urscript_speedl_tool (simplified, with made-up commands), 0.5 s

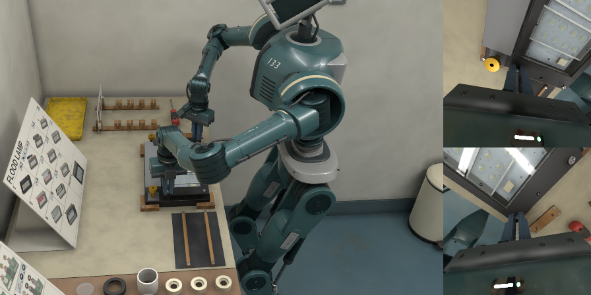R -20 1058 1509, -1 100 1, -87 -1 50, 8. L -100 1060 1204, -1 100 0, 96 1 27, 8. Base. Camera 1124, 4 59 81, 100 -7 0

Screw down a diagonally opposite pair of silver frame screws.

right: speedl(in_tool([0.000, 0.000, 0.000, 0.01, 0.00, 2.17]), a=5)
right: rq_move(255)
left: speedl(in_tool([0.000, 0.000, 0.000, 0.01, 0.00, 2.07]), a=5)
left: rq_move(255)
set_base([0.000, 0.000, 0.000])
